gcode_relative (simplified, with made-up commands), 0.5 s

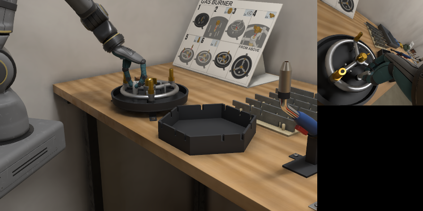R 396 -204 928, 0 0 -100, 7 -100 0, 8, tips 13 27 104, 18 49 106, 4 46 105. Base. Camera -659 -649 1255, 89 32 -33, 33 -94 -2

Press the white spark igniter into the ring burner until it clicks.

G91 G1 X2.5 Y0.1 Z0.4 A0.0 B0.0 C0.0 S0.0
